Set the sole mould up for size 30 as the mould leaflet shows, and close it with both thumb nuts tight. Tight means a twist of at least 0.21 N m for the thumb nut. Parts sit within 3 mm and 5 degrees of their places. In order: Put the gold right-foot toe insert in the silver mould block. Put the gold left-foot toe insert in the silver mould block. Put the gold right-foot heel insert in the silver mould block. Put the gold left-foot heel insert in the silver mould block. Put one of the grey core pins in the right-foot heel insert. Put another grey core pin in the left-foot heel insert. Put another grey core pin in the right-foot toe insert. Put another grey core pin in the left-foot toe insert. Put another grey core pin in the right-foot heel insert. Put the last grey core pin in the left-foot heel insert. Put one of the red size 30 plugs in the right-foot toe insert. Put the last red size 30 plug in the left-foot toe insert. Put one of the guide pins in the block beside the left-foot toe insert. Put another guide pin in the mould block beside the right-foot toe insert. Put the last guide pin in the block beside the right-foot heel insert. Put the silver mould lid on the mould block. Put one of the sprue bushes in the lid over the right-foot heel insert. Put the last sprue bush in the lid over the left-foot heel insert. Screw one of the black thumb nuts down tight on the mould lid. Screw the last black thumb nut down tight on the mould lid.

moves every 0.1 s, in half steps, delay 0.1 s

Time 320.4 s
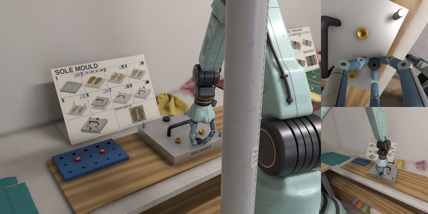C527 R540646482499600502546502411032t500475646i520512646m479513646e551511435

R500500500501392497500t500499500i502501500
R500500500501388497500
R500500500502390499500t500499500
R502500499502390499500
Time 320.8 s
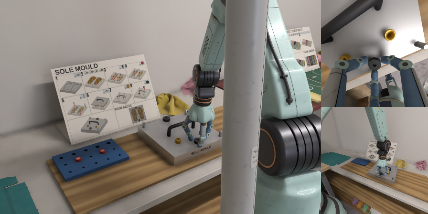C527 R540646482499600502596502470036t500474646i522513646m478513647e551511435

R500500500501390497500
R500500500501390497500
R500500500501388497500
R500500500501390497500
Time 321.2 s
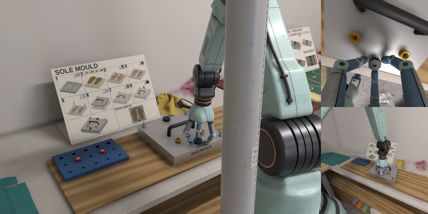C527 R540646482499600502586500550036t500474646i522513646m478513647e551511435

R500500500502390499500
R500500500502390499500
R500500500501388497500
R500500500501390497500
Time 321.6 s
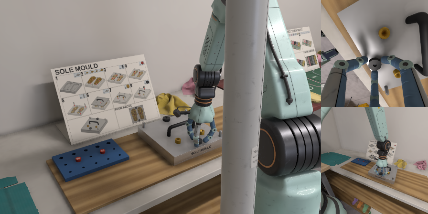C527 R540646482498600502521498598036t500474646i522513646m478513647e551511435

R500500500501392497500
R500500500501390497500
R500500500501388497500
R500500500501390497500
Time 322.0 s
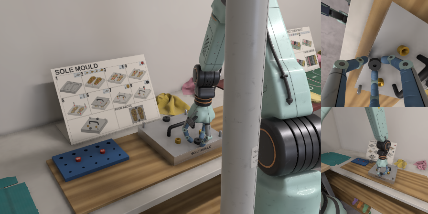C527 R540646482499600502442497582036t500474646i522513646m478513647e551511435

R500500500501390497500
R500500500501390497500
R500500500501390497500
R500500500502390499500
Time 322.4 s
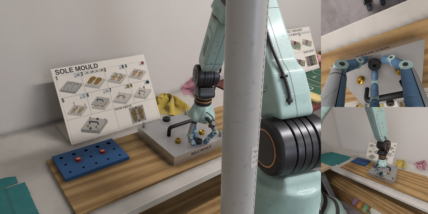C527 R540646482499600502401499513036t500474646i522513646m478513647e551511435

R500500500502388499500
R500500500501392497500
R500500500501390497500
R500500500501390497500t500504500i497498500m504497500
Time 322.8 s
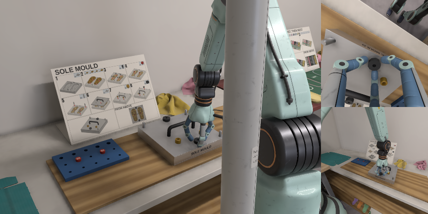C527 R540646482498600502423500436036t500474646i522513646m478513647e551511435

R500500500501390497500
R500500500502398499500t500504500i497498500m504497500
R500500500502436499500t500504500i497498500m502499500
R500500500502476499500t500499500i497498500m500500499
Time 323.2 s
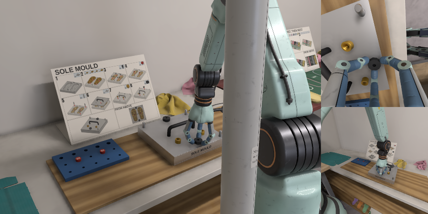C527 R540646482498600502489502401029t500477646i520511646m480511647e551511436

Ri496498500
Rt500504499i497498499m506497498
Rt500512496i490494495m513493495
Rt500514495i486492492m516491493
Rt500512495
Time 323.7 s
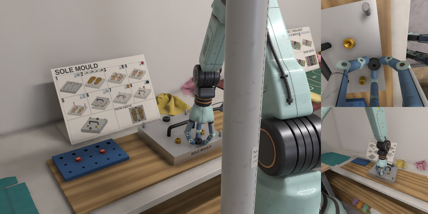C527 R540646482499600503494502400026t500478647i518510646m482511646e551511435

hold
Rt500512495
R497498499i486492493m515491493
Rm516491492
Rt500514494i484491492m516490492
Rt500515493i482490490m518489490
Rt500516492i481490489m519488489
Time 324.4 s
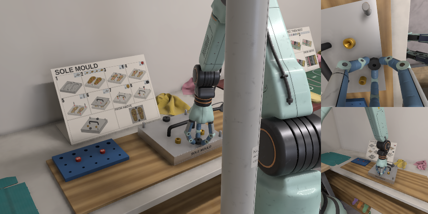C527 R540646482499600503493502400025t500478647i518510646m483510646e551511435

R498498501498522501500
R498498501498564501500
R499498498499592503500
R499498498499602503500
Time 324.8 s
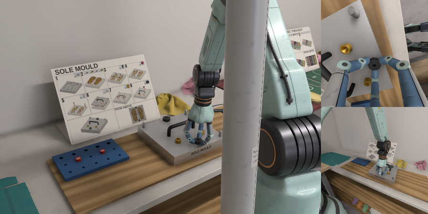C527 R540646482499600502464501407025t500479646i518509646m484511646e551511436

R500498500498602501500
R500498500498604501500
R499498498499602503500
R499498498499602503500i480492490m518486489
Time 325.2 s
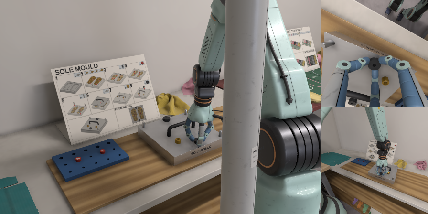C527 R540646482499600502409500458025t500479646i518509646m483511646e551511436

R499498498499602503500
R499498498499604503500
R500498500499602503500
R500498500499602503500
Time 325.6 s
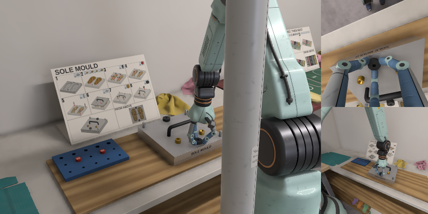C527 R540646482499600503406498533025t500479646i517510646m482511646e551511435

R500498500499602503500
R499498498497604503500
R499498498497602503500
R499498498499604503500
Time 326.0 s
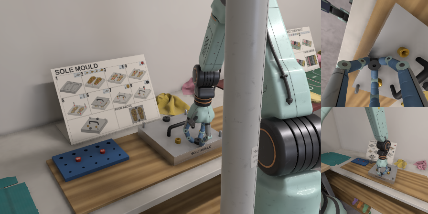C527 R540646482498600502455497589025t500479646i517510646m482511646e551511435

R499498498499602503500
R499498498499602503500i481491489m519485487
R499498498499602503500
R499498498499604503500
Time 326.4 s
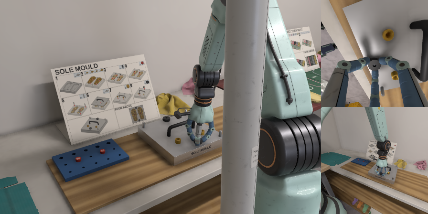C527 R540646483499600502529498596025t500479646i518510646m483512646e551511436

R499496498499580503500
R497496499498538501500t501514494i477495489m516481488
R497498499500510500500
Rt501514494i476498488m514478488
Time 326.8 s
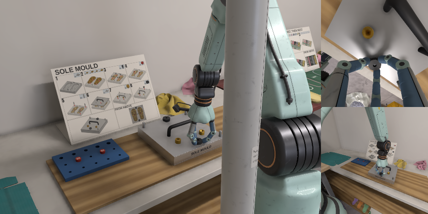C527 R540646482499600502568500573025t500480646i519507646m486515646e551511436

Rt501514494i475499488m513477488
hold
Rt501514494i475499489m513476488
R499496498500514500500
